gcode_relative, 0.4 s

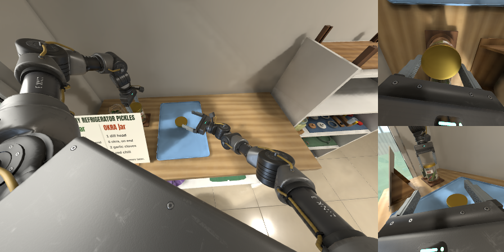R 552 242 137, 4 100 -5, 100 -4 1, 109. L 485 599 144, 0 0 -100, -95 -31 0, 89. Base. Head 26 53. Camera 117 33 722, 54 26 -80, 43 -90 0

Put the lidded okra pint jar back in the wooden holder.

T1 G91 G1 X0.1 Y0.9 Z1.8 A-0.1 B0.0 C-7.6 S108.5
T2 G91 G1 X-0.6 Y0.1 Z-0.9 A0.0 B0.0 C0.0 S108.7
